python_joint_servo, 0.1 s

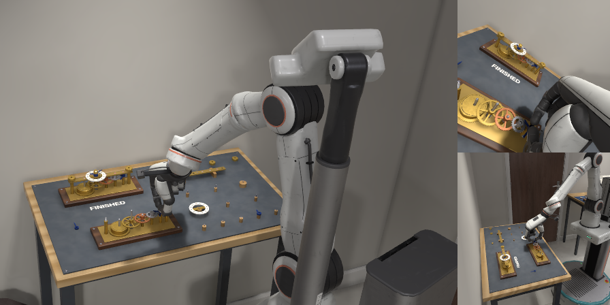R joints 1 12 123 -54 18 59, 620 -31 58, -1 0 -100, 94 -34 -1, 0, tips 24 52 154, 27 77 157, 10 63 92, -14 60 82, -31 58 74. Torso joints 537. Base. Camera -537 833 1067, 63 -60 -49, -66 -75 8
arm.servo_j([0.011, 0.201, 2.149, -0.937, 0.313, 1.033])
arm.gripper.move(0.000)
arm.move_thumb(0.024, 0.052, 0.154)
arm.move_index(0.027, 0.077, 0.157)
arm.move_middle(0.010, 0.063, 0.092)
arm.move_ring(-0.014, 0.060, 0.082)
arm.move_little(-0.031, 0.058, 0.074)
torso.move(0.537)
base.move(0.000, 0.000, 0.000)

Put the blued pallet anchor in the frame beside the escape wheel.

arm.servo_j([0.008, 0.210, 2.151, -0.969, 0.307, 1.071])
arm.move_thumb(0.025, 0.057, 0.153)
arm.move_index(0.027, 0.073, 0.155)
arm.move_middle(0.009, 0.063, 0.092)
arm.move_little(-0.030, 0.059, 0.074)
